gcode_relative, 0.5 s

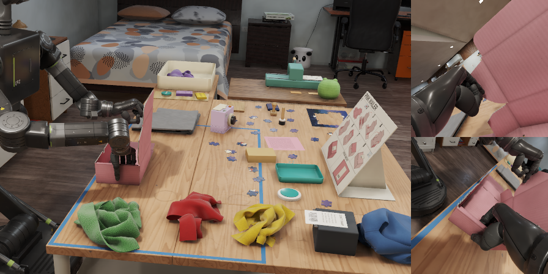R 527 -194 772, 0 0 -100, -21 98 0, 3, tips 18 25 123, 21 44 123, 5 43 123, -13 47 122, -27 49 109. L 552 58 880, 75 13 -64, -62 -20 -76, 0, tips 21 -44 80, 17 -46 124, 6 -44 75, -10 -40 66, -23 -39 60. Base. Camera 1050 -1658 1523, -14 92 -37, 98 17 4

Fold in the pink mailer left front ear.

T1 G91 G1 X-0.1 Y0.2 Z0.1 A0.0 B0.0 C0.0 S0.0
T1 M100 (index) 0.3 -1.1 -1.0
T2 G91 G1 X-14.3 Y-5.6 Z-0.3
